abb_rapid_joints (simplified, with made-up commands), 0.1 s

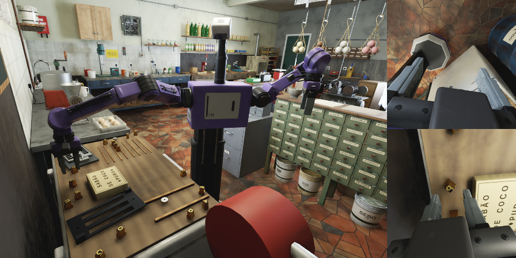R joints 114 26 -66 69 78 -81 88, 364 -709 100, 0 0 -100, -54 84 0, 40. L joints 170 56 36 112 -10 -118 138, 400 290 338, 1 0 -100, 87 -50 1, 94. Torso joints 756. Base. Camera 1165 -367 562, -92 19 -36, 19 98 3
T_ROB_R: MoveAbsJ [114.4,25.5,-66.3,69.0,77.7,-81.2,87.7], v10, fine, tool0;
T_ROB_R: g_MoveTo 40.2;
T_ROB_L: MoveAbsJ [169.8,55.9,36.2,111.6,-10.3,-118.2,138.0], v10, fine, tool0;
T_ROB_L: g_MoveTo 94.0;
Set_torso [755.7];
Set_base [0.0,0.0,0.0];

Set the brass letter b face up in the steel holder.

T_ROB_R: MoveAbsJ [111.6,21.6,-62.1,63.7,77.4,-82.4,98.2], v400, fine, tool0;
T_ROB_L: MoveAbsJ [169.9,55.8,36.2,111.6,-10.2,-118.3,138.1], v10, fine, tool0;
